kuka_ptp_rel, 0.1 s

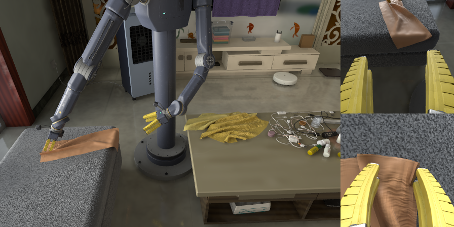R joints 0 41 -144 18 12 7 60, -120 -795 439, -31 -40 -86, -86 50 8, 67. L joints 22 -5 -90 51 -82 44 -118, 180 -278 549, -44 -76 -47, -87 50 0, 100. Camera 1270 -849 1455, -68 48 -56, 58 82 -1

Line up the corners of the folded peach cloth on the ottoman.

R: PTP_REL {A1 -0.82, A2 0.18, A3 3.93, A4 -0.03, A5 0.45, A6 -1.67, A7 -2.36}
R: GRIP(65.8)
L: PTP_REL {A1 0.00, A2 0.01, A3 -0.02, A4 0.05, A5 -0.03, A6 -0.04, A7 0.05}
L: GRIP(100.3)
